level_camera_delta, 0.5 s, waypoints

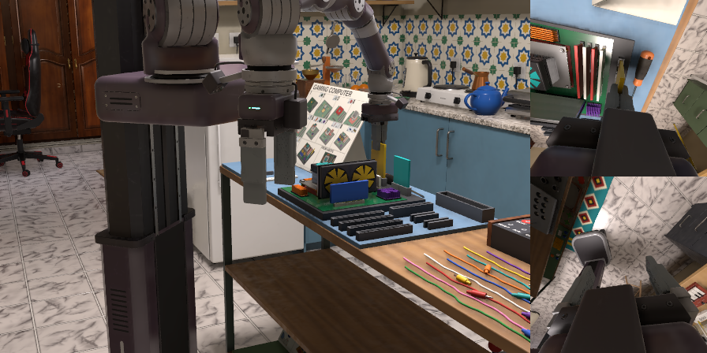R 4 215 842, 0 100 0, -38 0 -92, 94. L 323 366 1868, 0 100 1, 92 0 38, 6. Base. Camera 512, 0 24 97, 100 1 0

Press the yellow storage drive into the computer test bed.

R500500499500500500500 L499508500500501500494 B500499500
